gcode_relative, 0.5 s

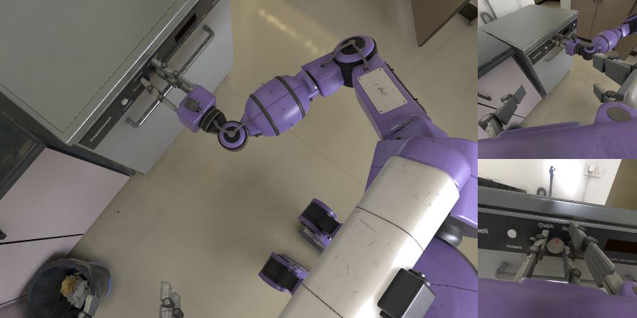R 724 -102 778, 100 0 1, 0 -100 -8, 35. L 416 256 981, 56 -65 -50, -72 -69 9, 128. Camera 343 36 1626, 10 -12 -99, -79 -61 -1

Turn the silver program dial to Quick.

T1 G91 G1 X-0.3 Y7.5 Z-2.2 A-31.2 B0.2 C0.1 S25.6
